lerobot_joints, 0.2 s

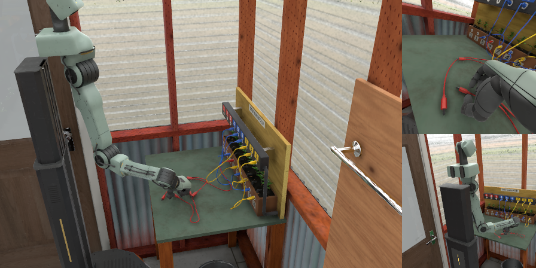R joints 41 5 89 42 -98 -62, 442 -126 29, -18 29 -94, 85 53 0, 11, tips 22 35 128, 23 78 130, 8 53 89, -13 48 80. Torso joints 790. Base. Camera 287 -1622 1121, 17 88 -45, 98 -20 -2
{"j1.pos": 41.5, "j2.pos": 4.5, "j3.pos": 89.4, "j4.pos": 41.5, "j5.pos": -98.2, "j6.pos": -62.4, "grip.pos": 10, "thumb_x.pos": 21.7, "thumb_y.pos": 34.9, "thumb_z.pos": 128.3, "index_x.pos": 23.3, "index_y.pos": 77.5, "index_z.pos": 130.3, "middle_x.pos": 8.0, "middle_y.pos": 52.6, "middle_z.pos": 89.5, "ring_x.pos": -13.4, "ring_y.pos": 48.3, "ring_z.pos": 79.8, "t1.pos": 789.7, "forward.pos": 0.0, "left.pos": 0.0, "turn_left.pos": 0.0}

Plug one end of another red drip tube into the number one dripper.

{"j1.pos": 39.8, "j2.pos": 4.3, "j3.pos": 88.0, "j4.pos": 41.5, "j5.pos": -96.2, "j6.pos": -62.6, "grip.pos": 10, "thumb_x.pos": 21.7, "thumb_y.pos": 34.4, "thumb_z.pos": 128.9, "index_x.pos": 23.3, "index_y.pos": 77.3, "index_z.pos": 130.3, "middle_x.pos": 7.9, "middle_y.pos": 52.7, "middle_z.pos": 89.1, "ring_x.pos": -13.4, "ring_y.pos": 48.3, "ring_z.pos": 79.4, "t1.pos": 789.7, "forward.pos": 0.0, "left.pos": 0.0, "turn_left.pos": 0.0}
